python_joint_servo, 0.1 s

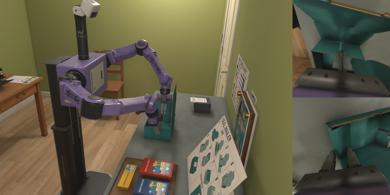R joints 90 48 77 106 -79 -64 79, 525 -110 68, 23 32 -92, -2 95 32, 37. L joints 113 30 49 94 -43 -58 -28, 526 99 73, 1 -26 -96, 100 2 1, 6. Torso joints 776. Base. Camera 693 -1318 795, -18 90 -40, 98 20 2
right.servo_j([1.564, 0.830, 1.349, 1.854, -1.376, -1.122, 1.373])
right.gripper.move(0.037)
left.servo_j([1.966, 0.524, 0.861, 1.643, -0.750, -1.007, -0.494])
left.gripper.move(0.006)
torso.move(0.776)
base.move(0.000, 0.000, 0.000)

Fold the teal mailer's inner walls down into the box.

right.servo_j([1.614, 0.718, 1.237, 1.903, -1.686, -1.228, 1.691])
left.servo_j([1.952, 0.518, 0.859, 1.628, -0.745, -1.007, -0.497])
left.gripper.move(0.009)
torso.move(0.775)
